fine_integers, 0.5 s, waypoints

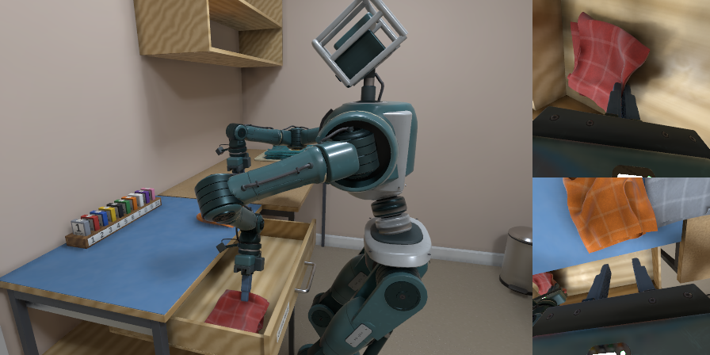R 479 -152 934, -1 -1 -100, 0 -100 1, 37. L 333 202 721, -2 37 -93, 2 -93 -37, 4. Base. Camera 28 959 1303, 29 -92 -27, -96 -29 -2
47904,-15238,93398,31289,-47,-224,3738,33261,20239,72054,-27600,-280,164,359,0,0,0

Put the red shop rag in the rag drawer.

47897,-15241,93399,31306,-73,-197,3738,33143,19861,70951,-27709,-159,129,859,1,14,0
